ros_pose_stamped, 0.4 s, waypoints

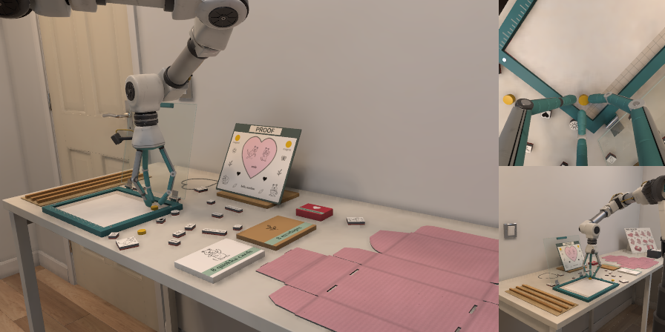R 303 -397 35, 0 0 -100, 79 -62 0, 23, tips 0 -17 200, 16 10 199, -15 9 200. Base. Camera -866 -535 394, 97 -10 -23, -11 -99 -4
pose: {position: {x: 0.3027, y: -0.3973, z: 0.0347}, orientation: {x: -0.899, y: -0.438, z: 0.001, w: 0.000}}
gripper: {position: 0.0225}
thumb: {thumb_x: 0.0000, thumb_y: -0.0172, thumb_z: 0.1996}
index: {index_x: 0.0163, index_y: 0.0096, index_z: 0.1994}
middle: {middle_x: -0.0146, middle_y: 0.0086, middle_z: 0.1998}
base: {forward: 0.0000, left: 0.0000, turn_left: 0.000}

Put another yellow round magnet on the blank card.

pose: {position: {x: 0.1822, y: -0.3816, z: 0.0560}, orientation: {x: -0.846, y: -0.533, z: -0.003, w: -0.004}}
gripper: {position: 0.0253}
thumb: {thumb_x: 0.0000, thumb_y: -0.0182, thumb_z: 0.1996}
index: {index_x: 0.0165, index_y: 0.0096, index_z: 0.1993}
middle: {middle_x: -0.0160, middle_y: 0.0095, middle_z: 0.1998}
base: {forward: 0.0001, left: 0.0000, turn_left: 0.000}
